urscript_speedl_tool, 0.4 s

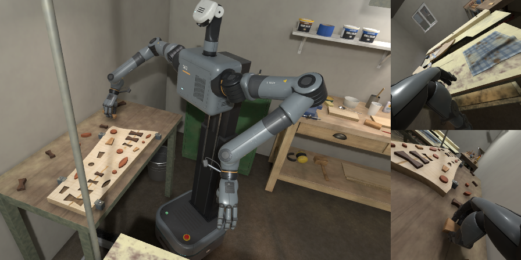R -463 845 1410, 0 100 0, -33 0 -94, 22, tips 17 28 123, 25 66 125, 6 66 124, -13 40 61. L 173 740 595, 0 100 0, -4 0 100, 96, tips 17 13 122, 29 -106 123, 6 -107 125, -18 -107 121. Base. Camera 1725, 6 54 84, 99 -11 0

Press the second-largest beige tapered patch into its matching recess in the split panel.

speedl(in_tool([0.077, 0.160, -0.073, 0.01, 0.00, -0.84]), a=5) # right
rq_move(237) # right
set_thumb([0.000, 0.000, 0.000]) # right
set_index([0.000, 0.000, 0.000]) # right
set_middle([0.000, 0.000, 0.000]) # right
set_ring([0.000, 0.001, -0.003]) # right
speedl(in_tool([0.000, 0.000, 0.000, 0.00, 0.00, 0.00]), a=5) # left
rq_move(0) # left
set_thumb([0.000, 0.000, 0.000]) # left
set_index([0.000, 0.000, 0.000]) # left
set_middle([0.000, 0.000, 0.000]) # left
set_ring([0.000, 0.000, 0.000]) # left
set_base([0.000, 0.000, -0.002])
